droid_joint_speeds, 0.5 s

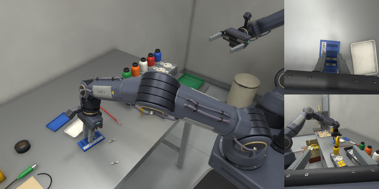R joints 9 2 -6 125 67 77 47, 356 -96 294, 18 98 -12, 98 -17 7, 110. L joints 44 45 29 70 -59 65 90, 515 533 30, 0 25 -97, 100 2 0, 27. Torso joints 502. Camera -34 728 674, 58 -52 -62, -67 -74 0

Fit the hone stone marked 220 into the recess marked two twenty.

[0.00, 0.00, 0.00, 0.00, 0.00, 0.00, 0.00, 0.00, 0.00, 0.01, -0.01, 0.01, -0.01, -0.02, 0.01, 0.78, 0.000]
